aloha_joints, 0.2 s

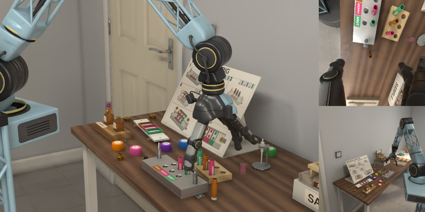R joints 58 31 -12 108 15 40 -64, 321 -582 940, 7 -1 -100, 96 -27 8, 152, tips 0 -90 177, 30 124 157, 0 88 178, -30 121 160. Torso joints 481. Base. Camera -731 -1222 1452, 75 59 -30, 62 -79 0
[1.015, 0.533, -0.205, 1.889, 0.261, 0.703, -1.109, 1.00, 0.000, -0.090, 0.177, 0.030, 0.124, 0.157, 0.000, 0.088, 0.178, -0.030, 0.121, 0.160, 0.481, 0.000, 0.000, 0.000]

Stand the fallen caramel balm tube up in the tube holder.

[1.019, 0.557, -0.198, 1.898, 0.267, 0.668, -1.115, 0.91, 0.000, -0.082, 0.176, 0.030, 0.124, 0.158, 0.000, 0.079, 0.178, -0.030, 0.126, 0.156, 0.481, 0.000, 0.000, 0.000]
